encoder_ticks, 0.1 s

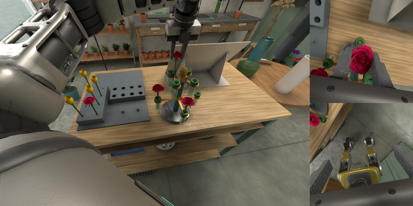R joints 144 30 -104 101 -42 97 -112, 327 -96 422, 0 0 -100, 0 -100 0, 110. L joints 105 31 -92 76 -90 97 82, 553 191 272, 15 12 -98, 61 -79 0, 32. Torso joints 472. Base. Head 30 48. Camera 108 39 484, 58 33 -74, 50 -87 0
3692,2391,870,3196,1573,3152,775,110,3239,2395,997,2907,1023,3148,2976,32,472,0,0,2048,2389,2594

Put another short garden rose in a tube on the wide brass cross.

3692,2391,870,3196,1573,3152,775,110,3237,2397,997,2911,1022,3145,2975,31,472,0,0,2048,2389,2594
